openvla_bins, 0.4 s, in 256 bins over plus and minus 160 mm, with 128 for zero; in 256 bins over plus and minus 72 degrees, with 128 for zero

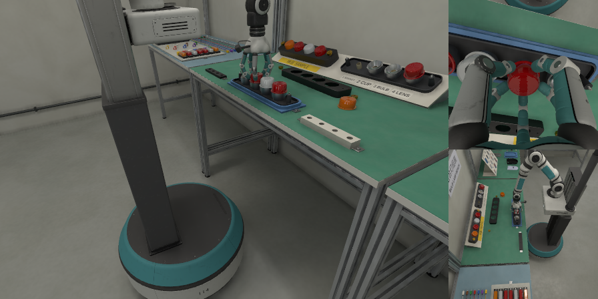R 135 -308 1029, 6 85 53, 27 -52 81, 52, tips 0 -33 147, 32 -10 147, 20 28 146, -20 27 146, -32 -10 146. Base. Camera 1167, -6 -84 -53

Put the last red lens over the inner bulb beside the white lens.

130 114 117 128 128 128 109 128 120 128 135 126 128 132 134 128 124 134 128 121 126 128 128 128 128
